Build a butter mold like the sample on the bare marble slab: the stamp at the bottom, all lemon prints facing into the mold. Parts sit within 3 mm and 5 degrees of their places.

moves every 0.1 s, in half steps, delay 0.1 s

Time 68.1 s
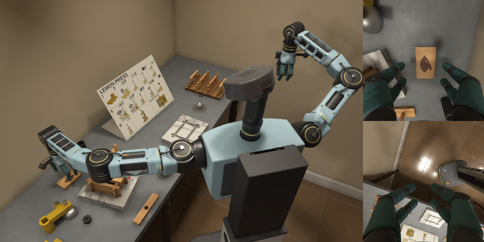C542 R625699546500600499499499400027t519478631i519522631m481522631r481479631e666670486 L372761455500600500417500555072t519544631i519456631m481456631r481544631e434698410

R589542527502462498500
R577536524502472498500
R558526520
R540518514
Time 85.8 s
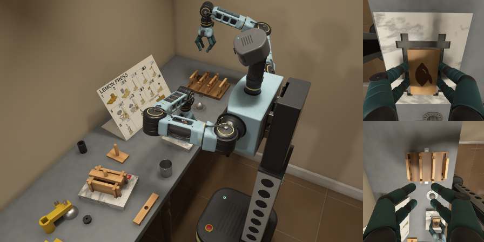C542 R535708634500600500587500452028t519478631i519522631m481522631r481479631e604676609 L506768530500600500414500550050t519533631i519467631m481467631r481533631e476695462

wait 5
Lt500492499i500513498m500513498r500487498
Lt500501500i500501500m500501500r500501500
Lt500502500i500498500m500498500r500502500
L500500498t500504500i500496500m500496500r500504500
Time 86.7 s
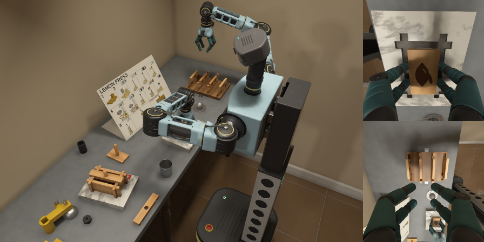C542 R535708634500600500587500452028t519478631i519522631m481522631r481479631e604676609 L506769530500600500414500550053t519535631i519466631m481466631r481535631e476695462

Lt500508500i500491500m500491500r500508500
Lt500508500i500491500m500491500r500508500
Li500494500m500494500
Lt500507500i500494500m500494500r500507500
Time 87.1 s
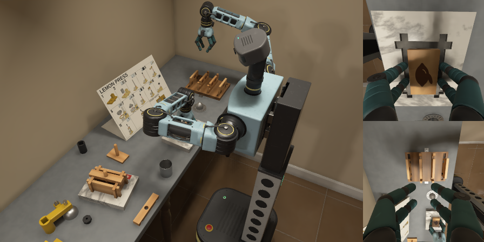C542 R535708634500600500587500452028t519478631i519522631m481522631r481479631e604676609 L506769530500600501414499550064t519542631i519461631m481461631r481540631e476695462

Lt500501500i500494500m500494500r500504500
Li500494500m500494500r500501500
Li500494500m500494500
Lm500493500
R504502498 Li500493500r500499500
R510512497 Lm500493500
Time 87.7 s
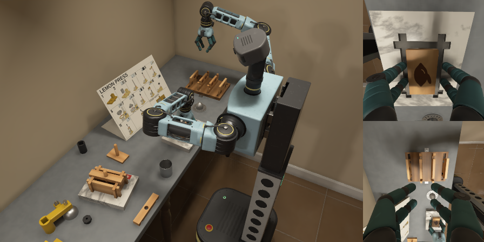C542 R535708634500600500587500452028t519478631i519522631m481522631r481479631e604676609 L505769531500600501414499550067t519543631i519460631m481460631r481543631e476695462

R520530498 L506492495i500492500m500492500
R532552501 L506480495
R547574503 L506454495m500492499
R557594506 L500422496i500501500m500501500
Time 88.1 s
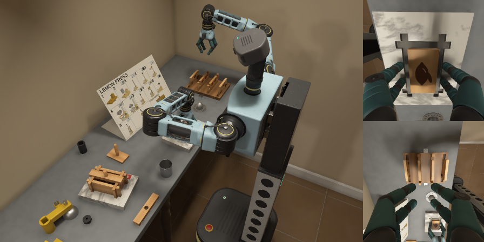C542 R538714634500600500587500452028t519478631i519522631m481522631r481479631e607679610 L506768530500600500414499550073t519543631i519454631m481454631r481543631e476695462

R563608506 L493394491i500504500m500504500
R565616505 L486374479
R559614504 L470370463i500503500m500503500e497438448
R546610501 L454376442
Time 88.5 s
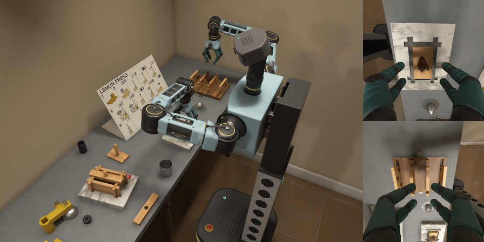C542 R548731636500600500587500451028t519478631i519522631m481522631r481479631e617689609 L505751529499600501414499550071t519543631i519456631m481456631r481543631e476688459

R530600499 L436394422500498498500
R516586496 L422416406
R506566497 L413436394
R504546498 L408450389
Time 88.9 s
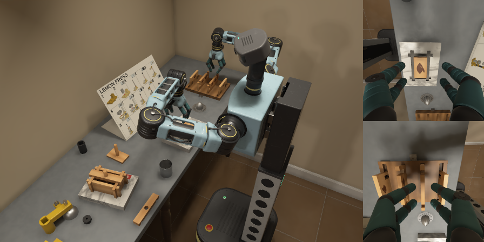C542 R552748636500600499587499452028t519478631i519522631m481522631r481479631e623696608 L493734515500600502413499550070t519543631i519457631m481457631r481543631e475681440

R502528498 L406456387
L404460385
L403460383
L403460383
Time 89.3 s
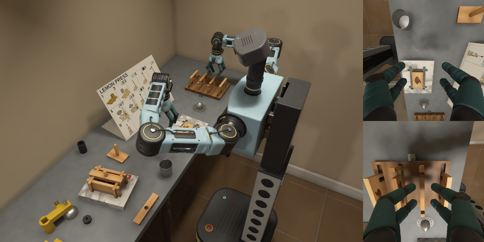C542 R552752636500600499587500452028t519478631i519522631m481522631r481479631e624697608 L478727498501600502413500550070t519543631i519457631m481457631r481543631e477682421

L403462383e533506414
L403462383
L403462383
L404460385
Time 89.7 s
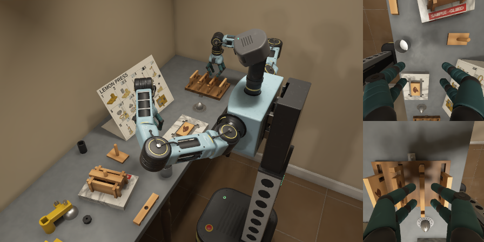C542 R552752636500600500587500451028t519478631i519522631m481522631r481479631e624697608 L462721480501600502413500550070t519543631i519457631m481457631r481543631e483684407

L404462385496498502500
L403462383
L406462385
L410464389
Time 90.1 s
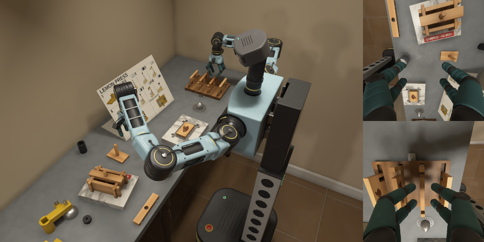C542 R552752636500600500587500452028t519478631i519522631m481522631r481479631e624697608 L447715462500600501413500549070t519543631i519457631m481457631r481543631e486685401

L419468400498500500500
L431472415
L447478433
L463484454
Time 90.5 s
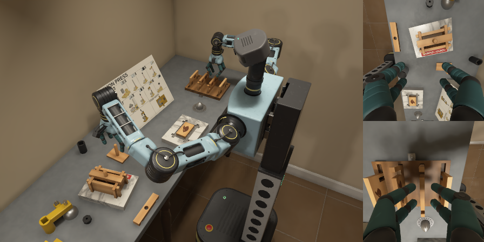C542 R552752636500600500587500452028t519478631i519522631m481522631r481479631e624697608 L435710448501600501413500549070t519543631i519457631m481457631r481543631e487685400

L477490470
hold
hold
hold
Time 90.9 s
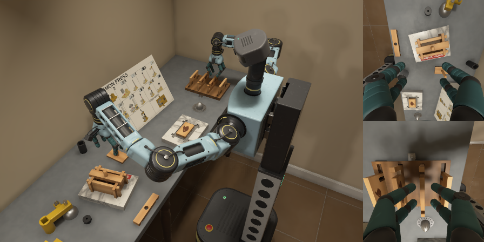C542 R552752636500600500587500452028t519478631i519522631m481522631r481479631e624697608 L432709445501600501413500549070t519543631i519457631m481457631r481543631e487685400

hold
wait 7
R500506498
R498516498
R498532498
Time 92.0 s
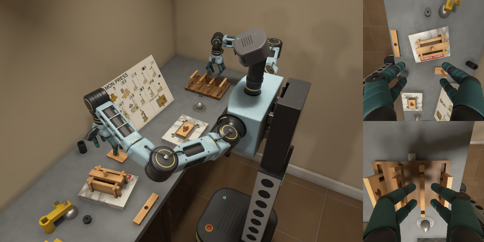C542 R552753636500600500587500452028t519478631i519522631m481522631r481479631e623697608 L432709445500600500413500549070t519543631i519457631m481457631r481543631e487685401

R500544498
R500550500
R500548500
R502540500
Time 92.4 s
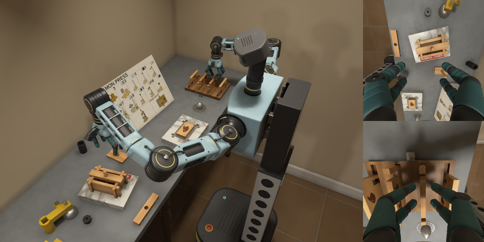C542 R552760636500600500587499451028t519478631i519522631m481522631r481479631e622697608 L432709445500600500413500549070t519543631i519457631m481457631r481543631e487685401

R502528498502498502500
R502516498
R502506498
R502502498500500500500
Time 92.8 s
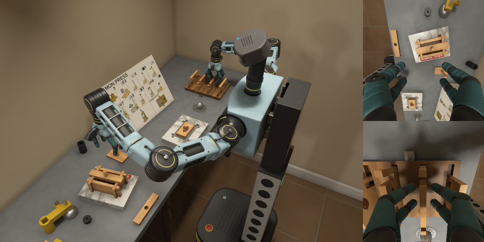C542 R552764636500600500588500452028t519478631i519522631m481522631r481479631e623698608 L432709445500600500413500549070t519543631i519457631m481457631r481543631e487685401

hold
hold
hold
Rt500504500i500495500m500495500r500504500
hold
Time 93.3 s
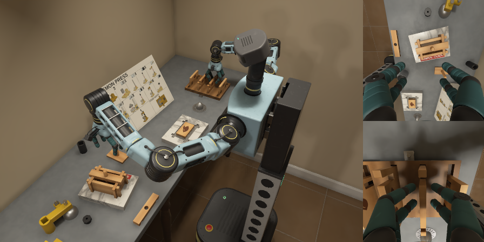C542 R552764636500600500588500452027t519479631i519521631m481521631r481479631e622697608 L432709445500600500413500549070t519543631i519457631m481457631r481543631e487685401

Rt500504500i500495500m500495500
Rt500504500i500495500m500495500r500504500
Rt500504500i500495500m500495500r500504500
R502498500t500504500i500495500m500495500r500504500
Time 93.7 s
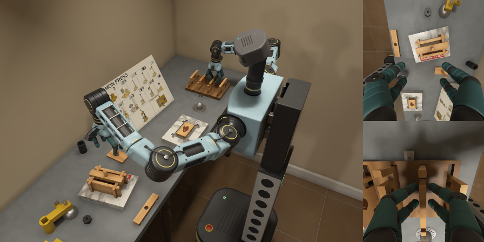C542 R552764636500600500588500452015t519484631i519515631m481515631r481484631e622697608 L432709445500600500413500549070t519543631i519457631m481457631r481543631e487685401

Rt500504500i500495500m500495500r500504500
Rt500504500i500495500m500495500r500504500
Rt500499500i500497500m500497500r500504500
Rt500507496i500487494m500487494r500511495
Rt500516492i500476486m500476486r500523488
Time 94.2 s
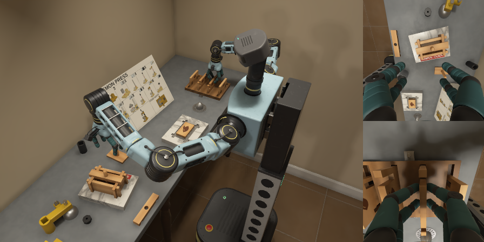C542 R552764636500600500588500452010t519486631i519512632m481512632r481487631e622697608 L432709445500600500413500549070t519543631i519457631m481457631r481543631e487685401

Rt500523488i500468478m500467478r500532479
R500494498t500521489i500469479m500469479r500531480
R500486498i500470481m500469480
R500474498
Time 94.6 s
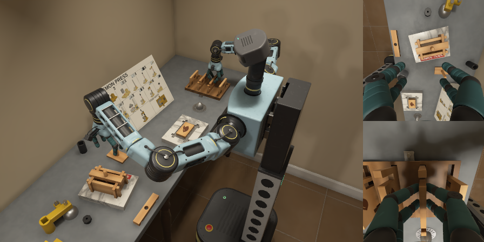C542 R552763636500600500588500452005t519488630i519510630m481510631r481488630e622697608 L432709445500600500413500549070t519543631i519457631m481457631r481543631e487685401

R502464498i500470480
R502448500
R502430500
R502422500
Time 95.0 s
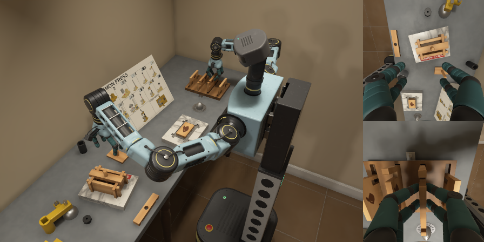C542 R552758636500600500588500452005t519488630i519510630m481510631r481488630e623697608 L432709445500600500413500549070t519543631i519457631m481457631r481543631e487685401

R502424498
R502436498
R502454498
R502470500
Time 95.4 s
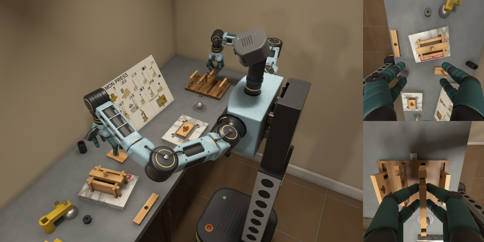C542 R552746636500600500588500452005t519488630i519510630m481510631r481488630e623696608 L432709445500600500413500549070t519543631i519457631m481457631r481543631e487685401

hold
hold
hold
hold
R502482496500498500500
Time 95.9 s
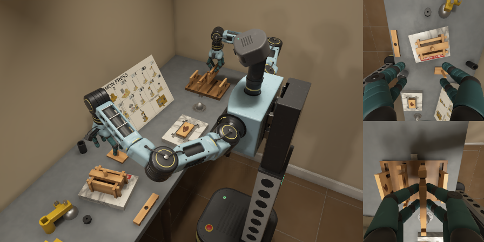C542 R552744636500600500588500452005t519488630i519510630m481510631r481488630e623696608 L432709445500600500413500549070t519543631i519457631m481457631r481543631e487685401

R499464492500492500500
R494438481500478500500
R491422467500460500500
R482424444498444500500
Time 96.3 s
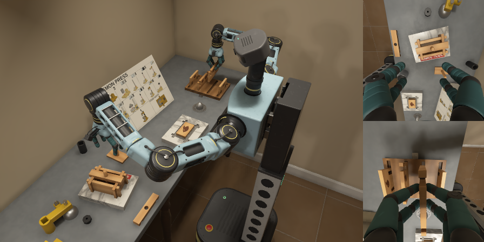C542 R551736634500600500592500460005t519488630i519510630m481510631r481488630e622695608 L432709445500600500413500549070t519543631i519457631m481457631r481543631e487685401

R476438426498434500500
R470462409498428500500
R466480401498424500500
R465492397498424500500
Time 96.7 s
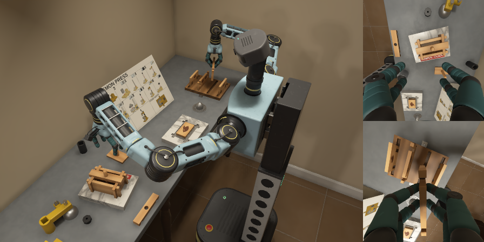C542 R546728621500600500600500497005t519488630i519510630m481510631r481488630e620692609 L432709445500600500413500549070t519543631i519457631m481457631r481543631e487685401

R465498395496424498500
R465500395496424498500e469474507
R465500395496424498500e458466506
R465498395498424500500
